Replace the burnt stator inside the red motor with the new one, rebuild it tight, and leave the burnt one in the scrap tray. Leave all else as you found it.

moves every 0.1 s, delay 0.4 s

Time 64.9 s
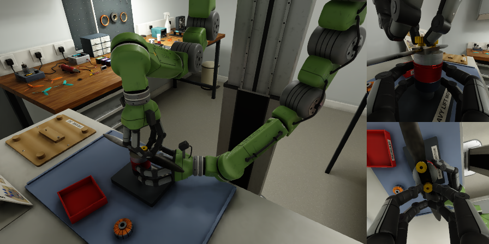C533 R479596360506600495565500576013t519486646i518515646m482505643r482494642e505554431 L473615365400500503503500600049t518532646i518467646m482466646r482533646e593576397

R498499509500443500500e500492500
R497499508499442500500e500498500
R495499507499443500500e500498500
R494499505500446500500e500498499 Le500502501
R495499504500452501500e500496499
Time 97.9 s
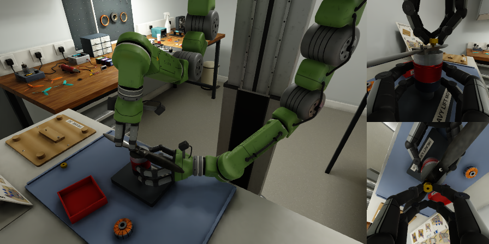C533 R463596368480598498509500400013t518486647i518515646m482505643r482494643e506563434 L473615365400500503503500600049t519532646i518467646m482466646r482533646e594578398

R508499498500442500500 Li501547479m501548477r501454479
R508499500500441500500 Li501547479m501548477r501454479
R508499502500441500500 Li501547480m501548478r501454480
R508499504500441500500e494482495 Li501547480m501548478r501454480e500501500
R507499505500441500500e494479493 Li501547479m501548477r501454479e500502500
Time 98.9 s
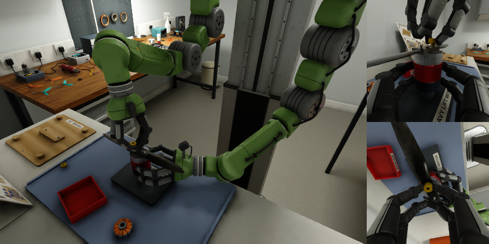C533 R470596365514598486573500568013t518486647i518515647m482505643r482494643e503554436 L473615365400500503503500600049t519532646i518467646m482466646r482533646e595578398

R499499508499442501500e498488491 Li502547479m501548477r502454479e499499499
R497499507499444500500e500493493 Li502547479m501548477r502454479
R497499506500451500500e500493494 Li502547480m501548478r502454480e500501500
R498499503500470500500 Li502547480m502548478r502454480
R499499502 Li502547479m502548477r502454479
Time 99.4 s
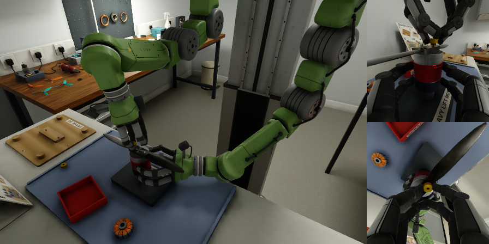C533 R471596369519598506473500596013t518486647i518515647m482505643r482494643e500543430 L473615365400500503503500600049t519532646i518467646m482466646r482533646e595578398

Li502547479m502548478r502454479
R500499501500500501500 Li502547479m502548477r502454479
Li502547480m502548478r502454480
Rt500514494i500481492m500490496r500509496 Li502547480m502548478r502454480
R500498501500502500500t500505499i500493498m500497499r500503499 Li502547479m502548478r502454479
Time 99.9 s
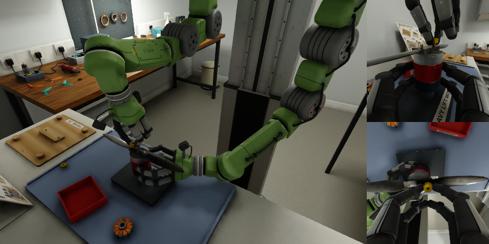C533 R469596372512598516418500557013t518486647i518515647m482505643r482494643e501540428 L473615365400500503503500600049t519532646i518467646m482466646r482533646e595578398

R501498500500505500500t500499500i500501500m500501500r500499500 Li502547479m502548478r502454479
R502498499500514500500t500499500m500501500r500499500 Li502547479m502548478r502454479
R502498498500525500500t500499499i500502500m500502500r500498500 Li502547479m502548477r502454479
R503499497500539500500t500498500i500502500m500502500r500498500 Lt499467487i502547479m502548478r502454479
R504500496500551501500t500497499i500504500m500504500r500497500e500515507 Li502547479m502548478r502454479
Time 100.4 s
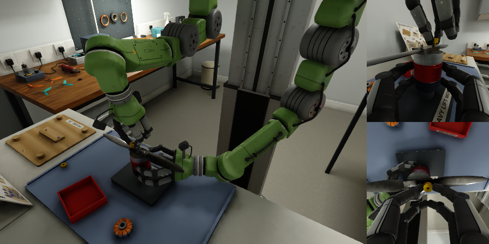C533 R469595372511598517418500558014t518485647i518515647m482506643r482494643e501539428 L473615365400500503503500600049t519532646i518467646m482466646r482533646e595578398

R504500495500556500500i500502500m500503500e502518509 Li502547479m502548478r502454479e501502500
R502499494500557500500m500505501r500496501 Li502547480m502548478r502454480
R500499494500557500500m500506502r500494502 Li502547479m502548477r502454479
R499500494500557500500m500507503r500493503 Li502547479m502548477r502454479
R498500495500558500500t500501500i500499499 Li502547479m502548478r502454479
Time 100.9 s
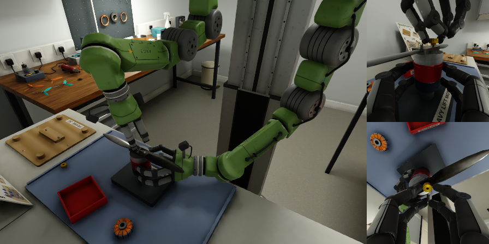C533 R470595370518598510453500588020t518482647i518518647m482508643r482491643e500544430 L473615365400500503503500600049t518532646i518467646m482466646r482533646e595579398

R497499495500558500500m500504501r500496501 Li502547480m502548478r502454480
R495499496500557500500 Li502547480m501548478r502454480
R495499498500557500500 Li502547479m501548478r502454479
R495499499500557500500 Li501547479m501548478r501454479
R494500501500557500500 Li501547479m501548478r501454479
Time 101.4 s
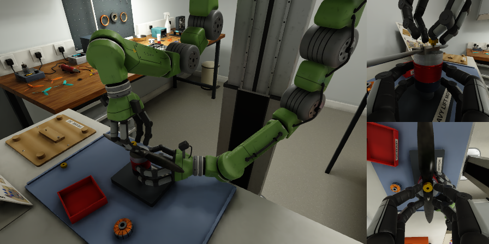C533 R470595366516598488563500578023t518480647i518520647m482517646r482483646e502557434 L473615365400500503503500600049t518532646i518467646m482466646r482533646e595579398

R494499502500557500500 Li501547479m501548478r501454479
R495499503500557500500 Li501547479m501548478r501454479
R495499504500558500500 Li501547479m501548478r501454479
R497500506500558500500 Li501547479m501548478r501454479
R498499507500557500500 Li501547479m501548478r501454479
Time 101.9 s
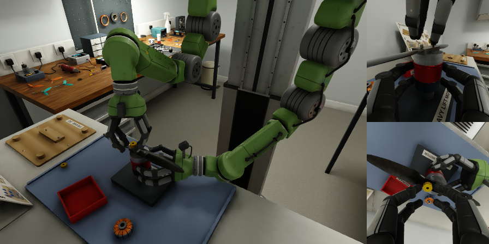C533 R466595364497598480599500483022t518481647i518519646m482519646r482481646e505566436 L473615365400500503503500600049t518532646i518467646m482466646r482533646e595579398

R499500507500555500500e499490492 Li501547479m501548478r501454479e500499500
R500500505500545500500e499486493 Li501547479m501548477r501454479
R501501505500532500500e500487497 Li501547479m501548477r501454479e498498499
R501500503500517500500e500493498 Li501547479m501548478r501454479
R501500502500506500500
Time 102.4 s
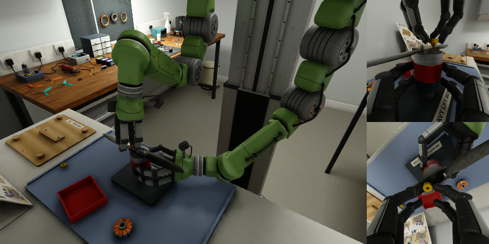C533 R463595367482598493533500405022t518481647i518519646m482519646r482481646e505568433 L473615365400500503503500600049t518532646i518467646m482466646r482533646e595579398

hold
hold
R501499500500498500500t500503500i500498500m500498500r500502500
R502499500500497500500t500505500i500496500m500496500r500504500
R502499500500497500500t500505500e501495502 Le500501500
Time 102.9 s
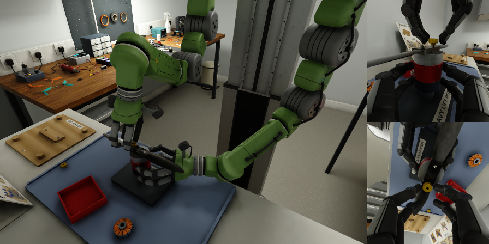C533 R463596369481598503482500402022t518481647i518519646m482519646r482481646e505563432 L473615365400500503503500600049t518532646i518467646m482466646r482533646e595578398

R501499500500497500500t500500499i500496501m500496501r500504501e501495502
R501500500500495500500t500500499i500501500m500496500r500504500e501498502
R501500500500491500500t500507497i500492497m500494497r500506497
R501499498500479500500t500514495i500484492m500486493r500514493
R501499496500466500500t500518493i500477489m500481490r500519490
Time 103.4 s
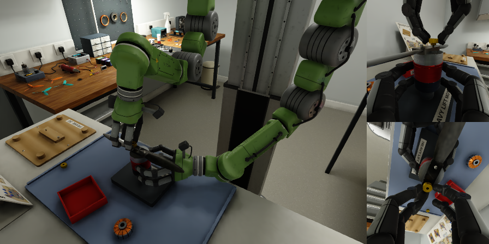C533 R463595369481598503485500401017t518484647i518517646m482516646r482484646e505562432 L473615365400500503503500600049t518532646i518467646m482466646r482533646e595578398

R502499495499454500500m500485493r500515493
R503499495499446500500
R505499495500442500500i500478490m500489495r500511495
R506499495500441500500
R507499497500441500500
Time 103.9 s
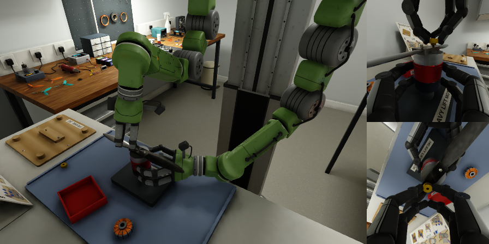C533 R463596368481598497517500401014t518485646i518515646m482506642r482494642e506562434 L473615365400500503503500600049t518532646i518467646m482466646r482533646e595578398

R508499498499442500500
R508499500499442500500
R508499502500441500500
R508499503500441500500
R507499504500441500500
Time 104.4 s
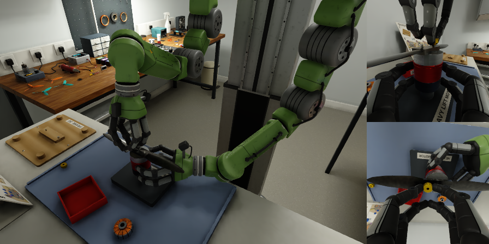C533 R465596365492598483590500456013t518486646i518515646m482506643r482494642e506561438 L473615365400500503503500600049t518532646i518467646m482466646r482533646e595578398

R506499506500441500500e493477492 Le500501500
R505498507500441500500e494475491 Le500501500
R504499507499441500500
R502499507499441500500
R500498508500441501500
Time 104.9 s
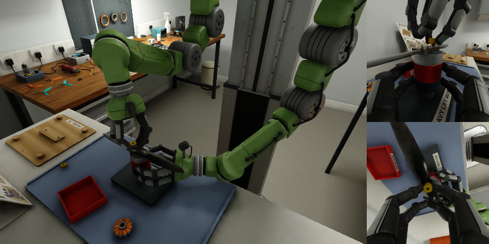C533 R469596365512598484580499560013t518486646i518515646m482506643r482494642e503554436 L473615365400500503503500600049t518532646i518467646m482466646r482533646e595578398

R499499508500442501500e498487490
R498499507500445500500e499494491
R497499505500451500500e500496494
R498499503500470500500
R500499502500489500500
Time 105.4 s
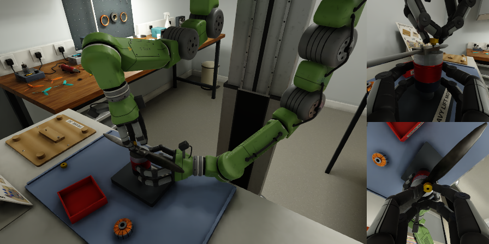C533 R471595369519598505473500596013t518486646i518515646m482506643r482494642e501542431 L473615365400500503503500600049t518532646i518467646m482466646r482533646e595579398

hold
hold
R501498501500501500500t500512495i500483493m500491496r500509496
R501497500500504500500t500504499i500494498m500497499r500503499
R502498499500514501500t500499500i500501500m500501500r500499500
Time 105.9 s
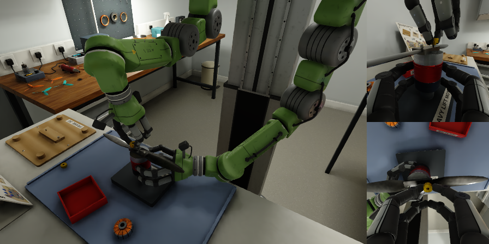C533 R469595372512598516418500557013t518486646i518515646m482506643r482494642e501539428 L473615365400500503503500600049t518532646i518467646m482466646r482533646e595578398

R503498498500526501500t500499500i500501500m500501500r500499500
R503499497500541500500t500498500i500501500m500502500r500498500
R503499496499552500500i500502500m500502500r500498500e499514506
R503499495499557500500t500498500m500502500r500498500
R502499494500558500500
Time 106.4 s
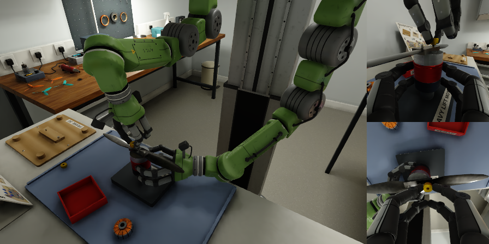C533 R470595371513598516424500565016t518484647i518516646m482507643r482493643e500540428 L473615365400500503503500600049t518532646i518467646m482466646r482533646e595578398

R500500494500558500500i500499500m500504501r500496501
R499500494500558500500i500499500m500506502r500494502
R498500495500559500500i500501500m500507503r500493503
R496499495500559500500i500501500m500506502r500494502
R495499496500558500500m500505501r500495501
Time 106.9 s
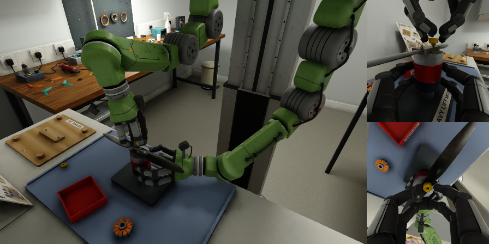C533 R471595368519598499506500600021t518482647i518519646m482509643r482491643e501549432 L473615365400500503503500600049t518532646i518467646m482466646r482533646e595579398

R495499498500558500500m500503501r500497501
R495499499500558500500
R494500501500559500500
R494499503500559500500
R495499504500559500500
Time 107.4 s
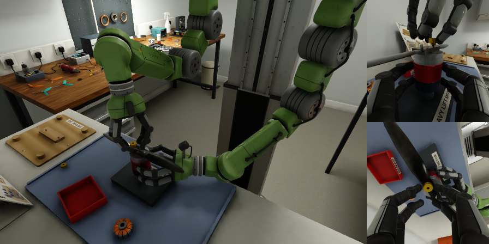C533 R468595365508598482591500541022t518481647i518519646m482517646r482483646e503562436 L473615365400500503503500600049t518532646i518467646m482466646r482533646e595579398

R496499505500558500500
R497500506500558500500
R498499506500558500500e499495490
R499500507500558500500e499486493 Le498498499
R501499507500559500500e499478494 Le499500500
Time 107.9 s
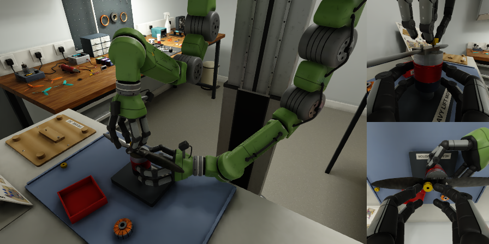C533 R464595365488598485579500438022t518481647i518519646m482519647r482481647e505567436 L473615365400500503503500600049t518532646i518467646m482466646r482533646e595579398

R503500508500557500500e498476494 Le500502500
R503500506500546501500e498480495 Le500502500
R503500504500533501500e498485497 Le500502500
R502500502499518500500e499492498
hold
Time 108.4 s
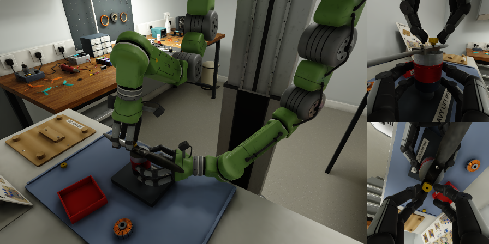C533 R463595369481598504482500402022t518481647i518519646m482519647r482481647e505562432 L473615365400500503503500600049t518532646i518467646m482466646r482533646e594578398

R501499501
hold
Rt500504500i500497500m500497500r500503500
R501500501500499500500t500506500i500495500m500495500r500505500
R501500501500498500500t500506500m500495500r500505500
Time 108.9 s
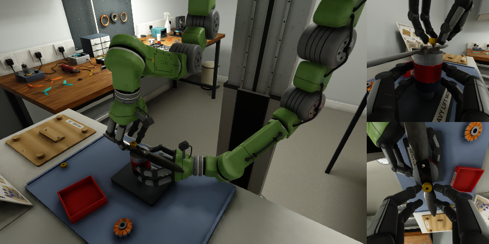C533 R464595371485598513435500424022t518481647i518519646m482519647r482481647e504555430 L473615365400500503503500600049t518532646i518467646m482466646r482533646e595579398

R501499500500497500500t500500499i500498500m500495500r500505500
R500499500500497500500t500507497i500491497m500493497r500507497e501496501
R500500500500495500500t500513494i500483492m500485493r500515493e501497502
R500500500500491500500t500518492i500477489m500481490r500519490e502500502
R500499498500478500500
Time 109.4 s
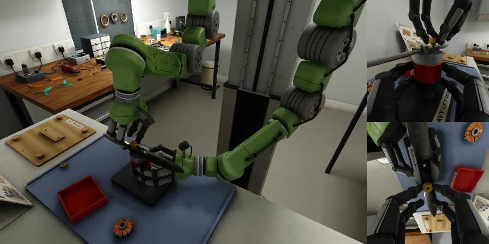C533 R464595371485598512436500423016t518484647i518517647m482515647r482485647e505555431 L473615365400500503503500600049t518532646i518467646m482466646r482533646e595579398

R499499497500465500500t500518493i500478490
R500499495500453500500t500517493
R500499494500444500500e506500514 Le500501500
R502499494499441500500
R503499494499441500500
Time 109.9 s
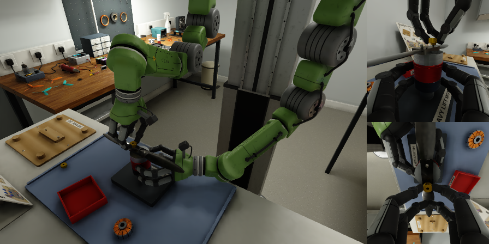C533 R463595370483598510452500412013t518485646i518515646m482506643r482494643e505555432 L473615365400500503503500600049t518532646i518467646m482466646r482533646e594578398

R505499494500440500500
R506499495500440500500 Lt501467487i499547479m499548477r499454478
R507499497499440500500 Li499547479m499548477r499454478
R508499498499441500500 Li499547479m499548477r499454478
R508499500500440500500 Li499547480m499548478r499454479
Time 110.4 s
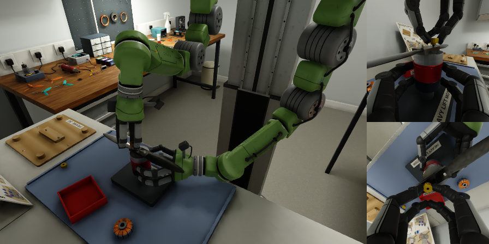C533 R463595367482598492538500408013t518486647i518515646m482506643r482494643e508555439 L473615365400500503503500600049t518532646i518467646m482466646r482533646e595578398

R508499502500440500500 Li499547479m499548477r499454478
R508499503500440500500 Li499547479m499548477r499454478
R508499504500440501500 Li499547479m499548477r499454478
R507499506500440500500e491489489 Li499547480m499548478r499454479
R505499507500440500500e491489487 Li499547480m499548478r499454479e499500500
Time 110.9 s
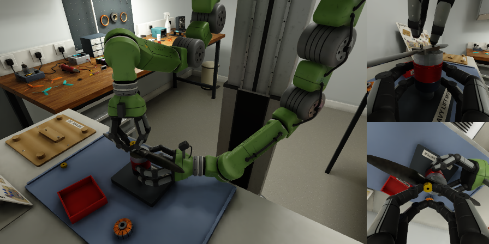C533 R467595364501598480600499505013t518486647i518515646m482506643r482494643e506552440 L473615365400500503503500600049t519532646i518467646m482466646r482533646e595578398

R503499508500440500500e492490487 Li499547479m499548477r499454478
R502499508500440500500e493489488 Li499547479m499548477r499454478e499500500
R501499508500440500500e495488488 Li499547479m499548477r499454478e499501500
R499499508500440500500e497490490 Li499547479m499548477r499454479
R497499507500443500500e499493491 Le499500499
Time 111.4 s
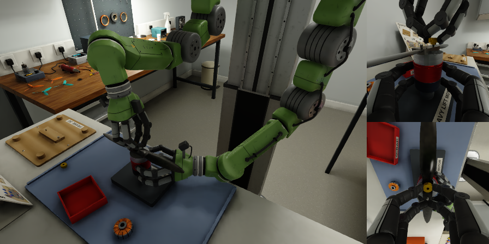C533 R471595367518598492540500592013t518486647i518515646m482506643r482494643e502546435 L473615365400500504504500600049t519532646i518467646m482466646r482533646e595578398

R497499506500450500500e501494494
R498499504500469500500
hold
hold
R501499501
